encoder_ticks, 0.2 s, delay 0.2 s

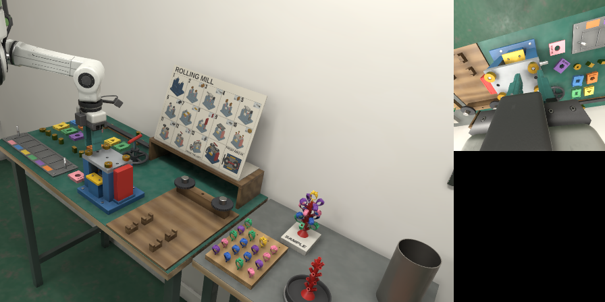R joints -85 83 105 120 -77 -81 138, 639 144 182, 0 0 -100, -9 100 0, 33. Torso joints 569. Base. Camera 180 -851 741, 66 59 -46, 71 -70 12
1081,2994,3239,3418,1177,1128,3615,33,569,0,0,2048

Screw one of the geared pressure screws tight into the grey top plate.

1187,2943,3179,3357,1186,1065,3204,40,569,0,0,2048
